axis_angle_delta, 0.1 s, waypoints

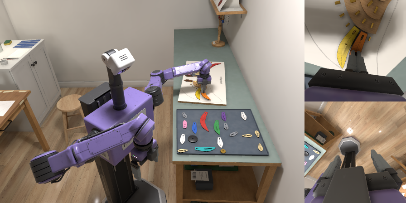R 376 -196 1151, 0 0 -100, 0 -100 0, 94. L 142 730 894, 0 0 -100, 78 63 0, 5. Base. Camera 791 -614 1893, -52 61 -59, 79 61 -6

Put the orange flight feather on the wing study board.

right position: 0.0 0.0 0.0
left position: 0.0 -0.1 -0.3; rotation: 0.99 0.07 -0.14 0.1; gripper: 0.0
base: 0.0 0.0 0.0
